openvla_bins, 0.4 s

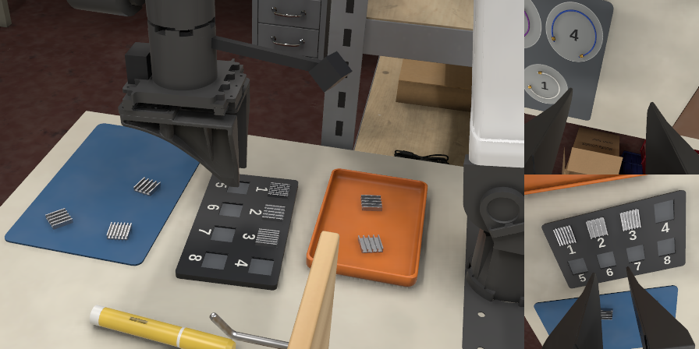R -25 -8 682, 0 83 55, -18 55 -82, 30. L -252 285 189, -6 77 63, -22 61 -76, 75. Camera 454, 1 -81 -58

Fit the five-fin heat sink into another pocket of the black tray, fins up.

156 149 143 129 122 124 101 128 128 128 128 128 128 255
